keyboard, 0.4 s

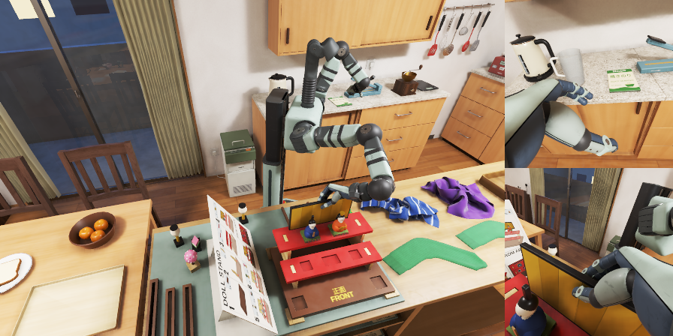R 226 678 643, -62 77 -16, -36 -9 93, 5, tips 13 28 105, 18 47 106, 3 46 104, -11 43 102. L 656 680 1617, 50 77 40, 62 0 -79, 66, tips 13 0 105, 20 -78 105, 5 -79 105, -9 -34 55. Base. Camera 942, -2 62 79, 100 3 0

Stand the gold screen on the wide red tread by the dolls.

R> f1 z6 thumb 1 -18 5 index 1 13 3 middle 0 4 1 ring -1 6 2
